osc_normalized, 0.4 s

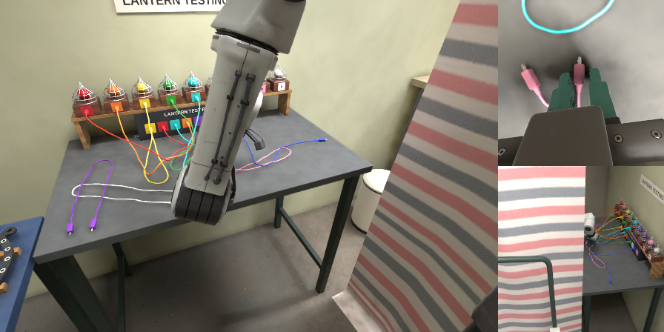R 650 -10 846, 23 29 -93, 78 -62 0, 22. Base. Camera -33 187 1309, 76 -33 -56, -39 -92 1

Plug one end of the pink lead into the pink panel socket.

[0.001, 0.000, 0.053, 0.000, 0.000, 0.000, 0.53, 0.000, 0.000, 0.000]
